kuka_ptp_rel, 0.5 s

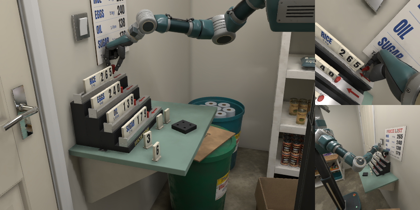R joints 41 34 -43 92 26 -60 34, 664 -141 1018, 19 3 -98, 97 12 19, 2, tips 15 35 124, 16 60 125, 7 45 62, -10 43 56, -22 42 51. Torso joints 845. Base. Camera 128 951 1331, 29 -88 -37, -95 -30 -4

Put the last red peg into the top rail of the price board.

PTP_REL {A1 0.87, A2 -3.94, A3 -1.56, A4 -1.85, A5 -2.29, A6 -2.80, A7 1.55}
GRIP(0.0)
